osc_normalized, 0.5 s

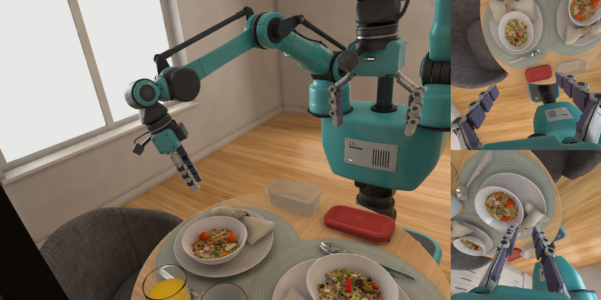R 697 -250 929, -20 24 -95, -78 -63 1, 31. L 567 147 1082, 0 0 -100, 0 -100 0, 116. Camera 1150 330 1328, -65 -64 -41, -65 75 -14

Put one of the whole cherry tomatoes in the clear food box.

[0.208, 0.189, -0.394, 0.030, 0.058, -0.170, 0.46, 0.000, 0.000, 0.000, 0.000, 0.000, 0.000, -1.00]
